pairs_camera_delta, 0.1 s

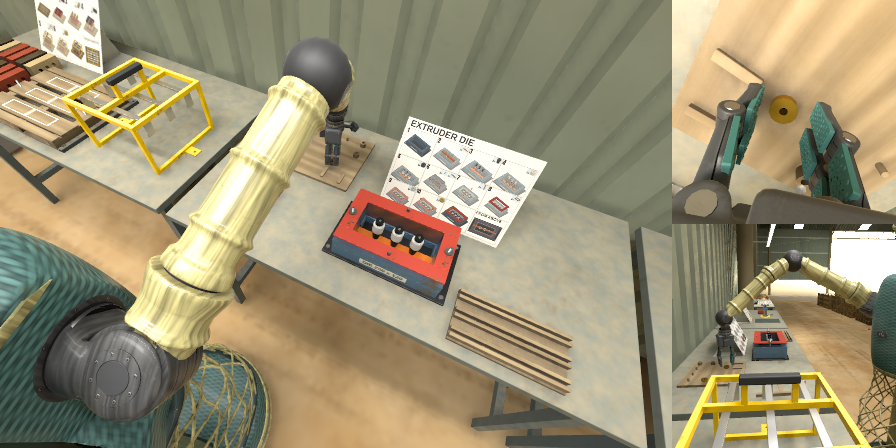R -12 -257 1165, -5 57 82, 11 -81 57, 47. Base. Camera 863, 5 -57 -82

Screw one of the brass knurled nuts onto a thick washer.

position x=-1 y=+8 z=+12 rotation rx=+0.1 ry=+0.0 rz=+0.0 | base forward=+0 left=+0 turn_left=+0.0
